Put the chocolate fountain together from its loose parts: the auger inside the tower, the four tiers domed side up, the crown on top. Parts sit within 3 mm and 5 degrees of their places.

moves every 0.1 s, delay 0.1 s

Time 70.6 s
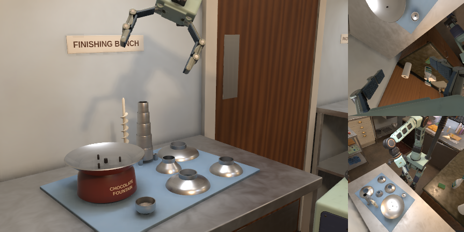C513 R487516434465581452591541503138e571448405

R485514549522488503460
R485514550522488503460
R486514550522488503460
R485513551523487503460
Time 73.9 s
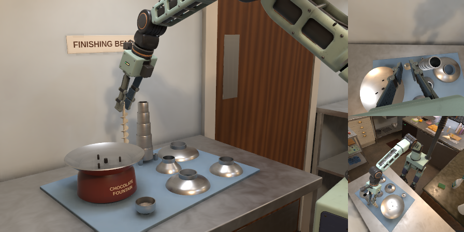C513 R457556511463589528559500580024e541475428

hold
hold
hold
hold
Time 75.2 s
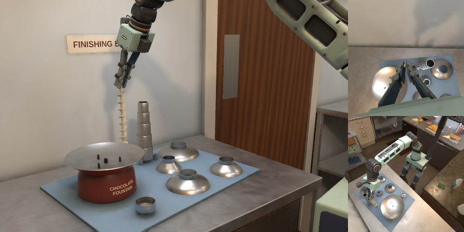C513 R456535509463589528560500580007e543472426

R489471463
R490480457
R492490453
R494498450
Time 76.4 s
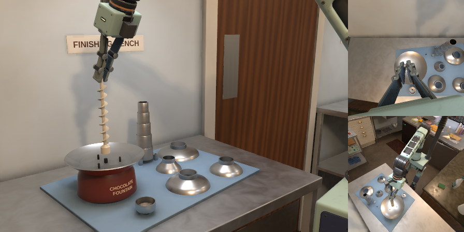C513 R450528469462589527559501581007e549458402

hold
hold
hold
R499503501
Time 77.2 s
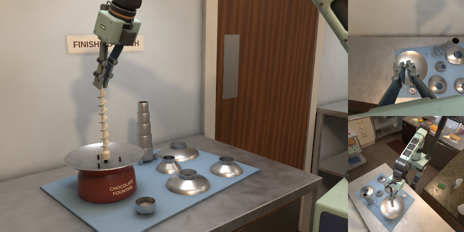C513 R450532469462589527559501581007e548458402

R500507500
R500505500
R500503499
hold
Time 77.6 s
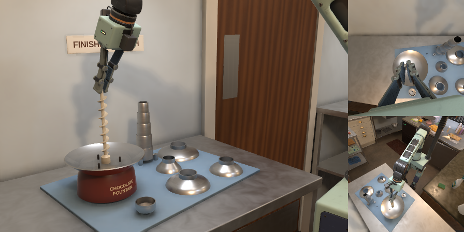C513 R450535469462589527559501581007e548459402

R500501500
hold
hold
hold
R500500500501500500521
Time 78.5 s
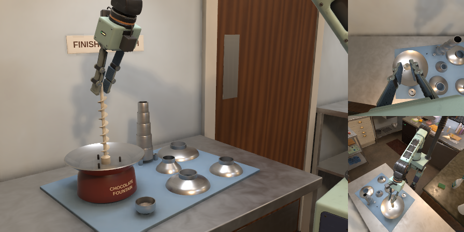C513 R450535469462588527559500581028e548459402

hold
hold
hold
hold
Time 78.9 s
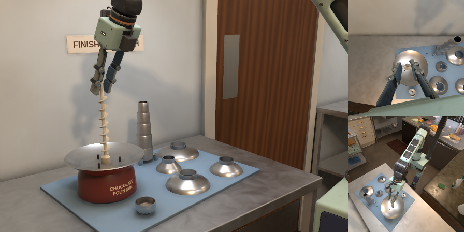C513 R450535469462588527559500581028e548459402

R507501500500500500540
R516502500500501500540
R528502502500501500540
R537504504500500501538
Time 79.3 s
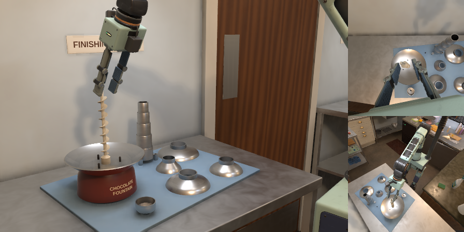C513 R454536469462588528559500580047e551457401

R541505513500501501500
R540505523
R535507534500501500500
R529509541501501500500
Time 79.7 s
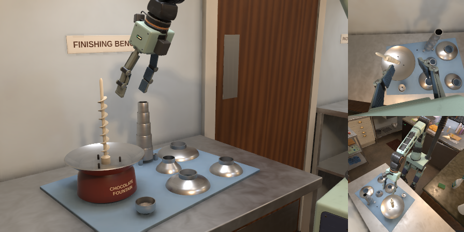C513 R472538477461588529560501580079e562451402

R524511545
R519512547500501500500
R515512548
R512513547501502501500
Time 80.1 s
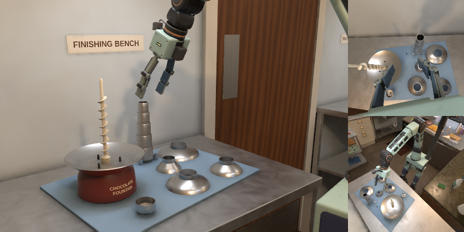C513 R482542497461587529561500579079e562453410

R508512540
R506510531
R504507521
R502505513
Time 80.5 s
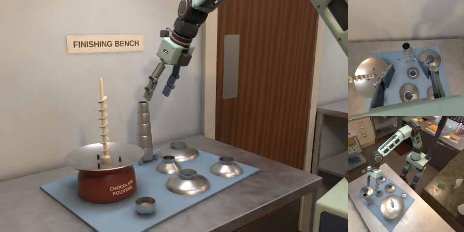C513 R486547513461587531562500578079e559459421

R501503507
R500502503
hold
hold
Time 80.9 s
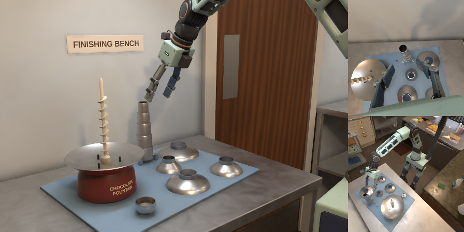C513 R486549516461587531562500578079e558460424

hold
R498506502
R494514505
R489525509
R485532512
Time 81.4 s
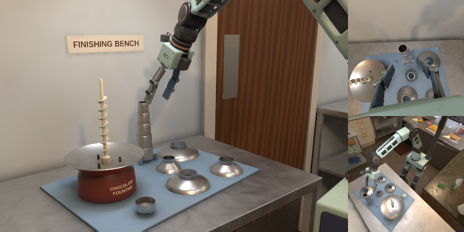C513 R485552517461587531562500578079e557462426

R483538514
R482539515501499500486
R484537512e481526515
R486532511e484523512
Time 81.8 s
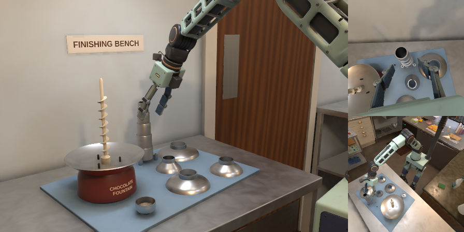C513 R478567523462587531562500578076e549472434

R489523508
R493515506
R496509503
R497505501
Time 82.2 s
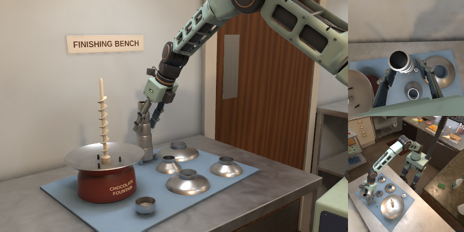C513 R473578527461587531562500579065e544481439

hold
R500500500
R500500500500500500460
R500500500500500500460
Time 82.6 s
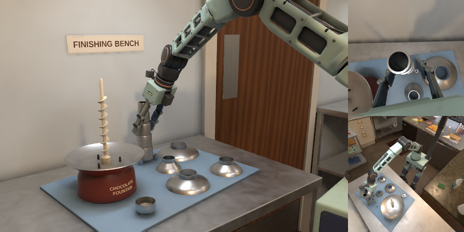C513 R472580527461587531562499579065e544482439

R500500500500500500460
R500500500500500500460
R500500500500500500490
R500500500500500500490
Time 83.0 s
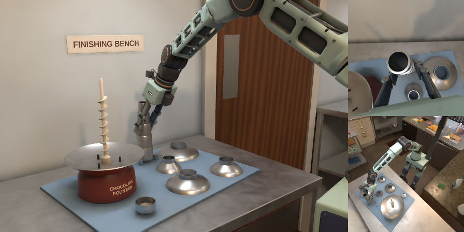C513 R472580527461587531562500579048e544482440

R500500500500500500490
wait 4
R500492500
R500483500
R500471499
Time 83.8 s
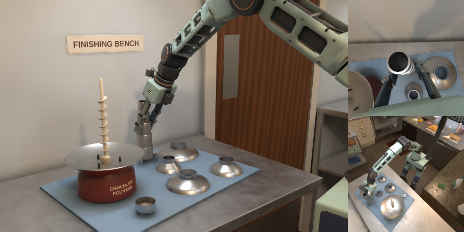C513 R472578527461587531562500579048e544481439

R499461496
R497452493
R496449489
R494450484
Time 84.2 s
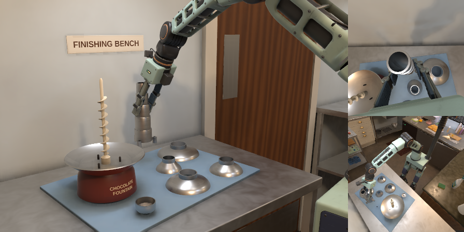C513 R471560525461587531562500579048e546475435

R492451480
R491453477
R491454474
R491455472
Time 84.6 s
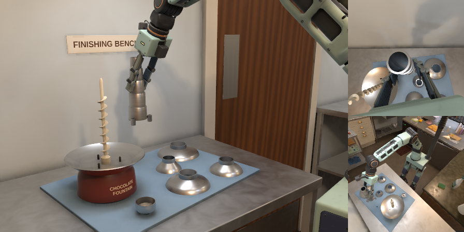C513 R468539515461587531562499579048e548467426

R490455472
R491455473
R491455473
R492455473
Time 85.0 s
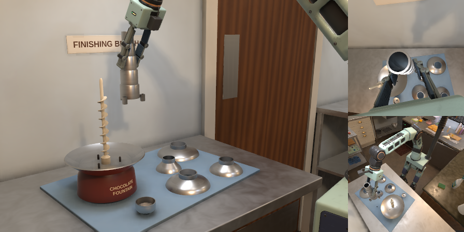C513 R464519503461587531562499579048e550462418

R491455472
R489458469
R487462466
R485471462e494500484
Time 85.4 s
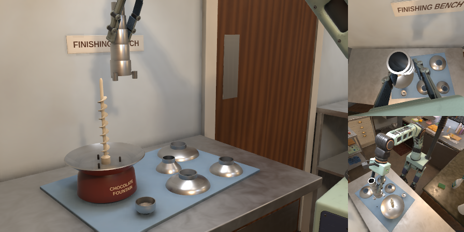C513 R459499490461587531562499579048e551459413

R483480459
R483490462
R487497470
R491502481
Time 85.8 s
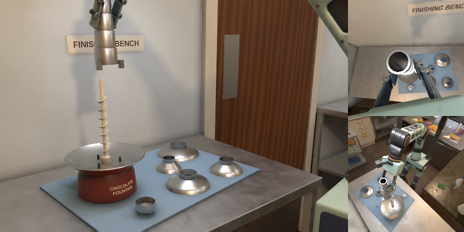C513 R452492473461587531562499579048e549459405

R495504489
R498503495
R500502498
hold
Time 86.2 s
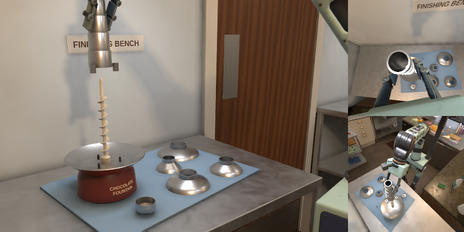C513 R450494469461587531562500579048e549458403

hold
hold
hold
R500506501
R499514501
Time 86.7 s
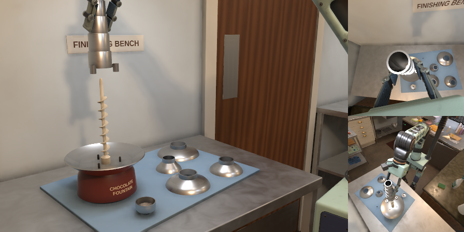C513 R450494469461587531562500579048e549458402

R499520500
R500523500
R500524500
R500524500
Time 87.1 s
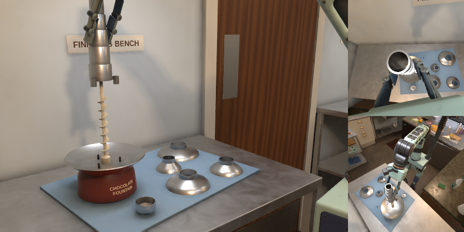C513 R450504469461587531562500579048e550457401

R500522500
R500520500
R500518500
R500517500
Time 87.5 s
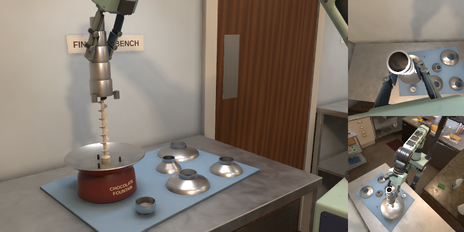C513 R450514469461587531562500579048e551457400

R501516499
R501517499
R500521500
R500528500
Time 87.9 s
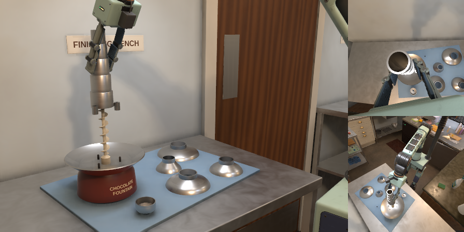C513 R450522469461587531562500579048e551457400

R501533500
R501534499
R500534500
R500535500
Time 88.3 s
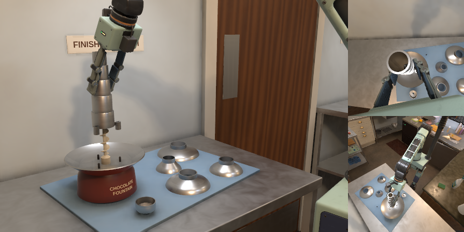C513 R450536469461587531562500579048e549458400

R500532500
R501527500
R501519500
R500512500
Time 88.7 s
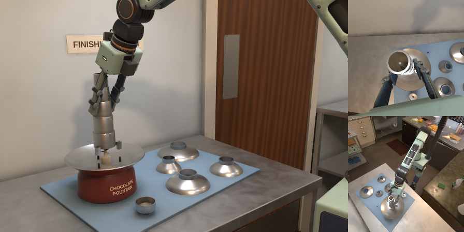C513 R450550469461587531562500579048e546460401

R500506499
R500503499
hold
hold
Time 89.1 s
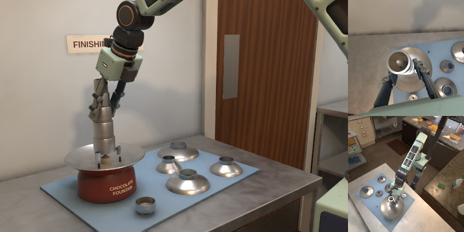C513 R449553469461587531562500579048e545461401

hold
hold
hold
R501499501
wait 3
R500503499
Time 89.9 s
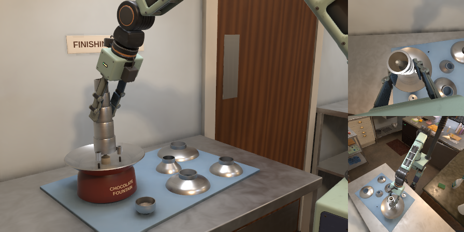C513 R450553469461587531562500579048e545461401

R501506498
R501508499
R500508500
R500508500
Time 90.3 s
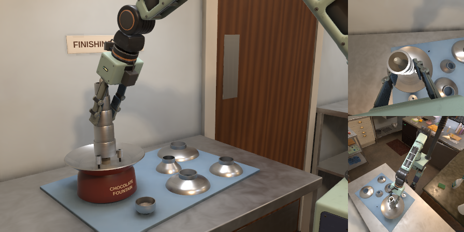C513 R450555469461587531562500579048e544461401

R500507500500499500500
R501504499
R500502500
R500501500
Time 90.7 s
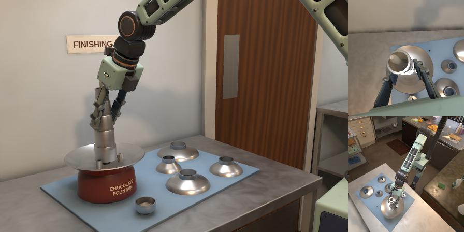C513 R450558469461587530561500579048e543462402

hold
hold
R500500500500500500521
hold
hold
